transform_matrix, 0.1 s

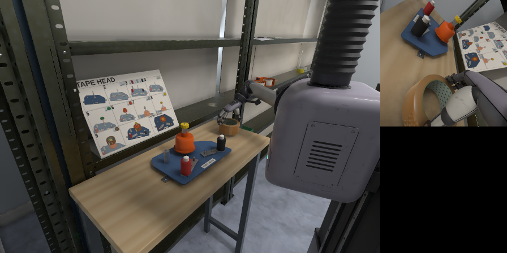R 307 -527 962, 1 2 -100, 76 65 2, 81, tips 14 -18 100, 18 93 103, 3 92 104, -11 90 102. Base. Camera 148 439 1370, 33 -85 -41, -93 -37 2
matrix: -0.646 0.763 0.013 0.307 0.763 0.646 0.015 -0.527 0.003 0.020 -1.000 0.962; gripper: 0.081; thumb: 0.014 -0.018 0.100; index: 0.018 0.093 0.103; middle: 0.003 0.092 0.104; ring: -0.011 0.090 0.102
base: 0.000 0.000 0.000

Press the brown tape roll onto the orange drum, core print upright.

matrix: -0.633 0.774 0.014 0.320 0.774 0.633 0.016 -0.499 0.004 0.021 -1.000 1.010; thumb: 0.012 0.008 0.105; index: 0.017 0.076 0.107; middle: 0.003 0.083 0.105; ring: -0.010 0.085 0.103
